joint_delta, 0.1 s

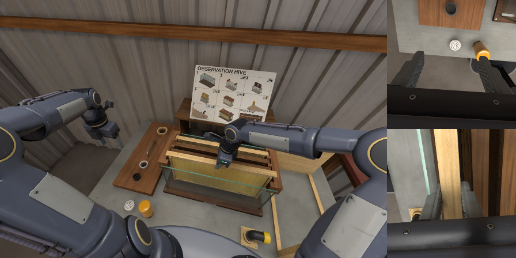R joints -6 37 29 102 -32 54 -38, 423 -3 323, 1 18 -98, 100 -1 0, 25. L joints 45 6 19 96 -21 70 -22, 361 450 402, 0 0 -100, 0 -100 0, 74. Torso joints 573. Base. Camera 53 20 890, 69 16 -71, 23 -97 0

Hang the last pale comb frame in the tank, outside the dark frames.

R497518486512484472509475 B500500500
